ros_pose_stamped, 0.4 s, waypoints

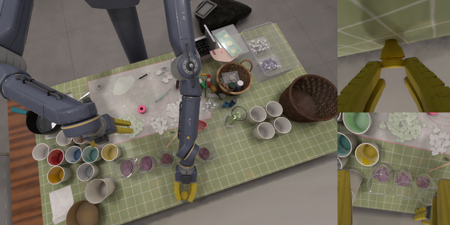R 675 0 282, 0 0 -100, -30 95 0, 110. L 943 265 48, 85 -9 -52, 11 99 0, 29. Camera 795 225 931, -29 -1 -96, 5 100 -3
right_pose: {position: {x: 0.6749, y: 0.0000, z: 0.2816}, orientation: {x: -0.154, y: 0.988, z: 0.000, w: 0.000}}
right_gripper: {position: 0.1101}
left_pose: {position: {x: 0.9435, y: 0.2654, z: 0.0480}, orientation: {x: 0.049, y: 0.870, z: -0.025, w: 0.490}}
left_gripper: {position: 0.0294}

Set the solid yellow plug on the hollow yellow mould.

right_pose: {position: {x: 0.6749, y: -0.0001, z: 0.2815}, orientation: {x: -0.154, y: 0.988, z: 0.000, w: 0.000}}
right_gripper: {position: 0.1102}
left_pose: {position: {x: 0.9443, y: 0.2659, z: 0.0460}, orientation: {x: 0.048, y: 0.869, z: -0.024, w: 0.491}}
left_gripper: {position: 0.0231}
